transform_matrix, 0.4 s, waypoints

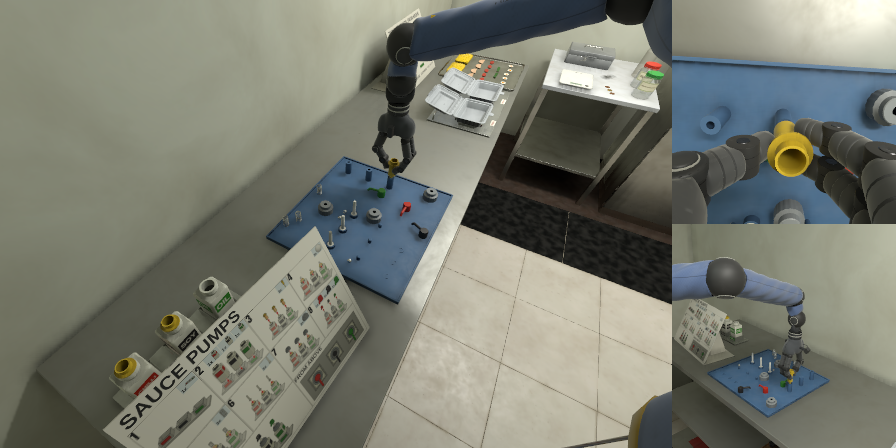R 754 -641 104, -5 1 -100, -100 -1 5, 13, tips 0 -18 176, 15 18 178, -15 18 178. Base. Camera 479 161 729, 35 -58 -74, -85 -52 1
matrix: 0.009 -0.999 -0.051 0.754 -1.000 -0.010 0.006 -0.641 -0.007 0.051 -0.999 0.104; gripper: 0.013; thumb: 0.000 -0.018 0.176; index: 0.015 0.018 0.178; middle: -0.015 0.018 0.178
base: 0.000 0.000 0.000

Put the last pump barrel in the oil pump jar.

matrix: 0.009 -0.999 -0.052 0.754 -1.000 -0.010 0.007 -0.640 -0.007 0.052 -0.999 0.145; gripper: 0.001; thumb: 0.000 -0.009 0.173; index: 0.015 0.011 0.176; middle: -0.015 0.011 0.176
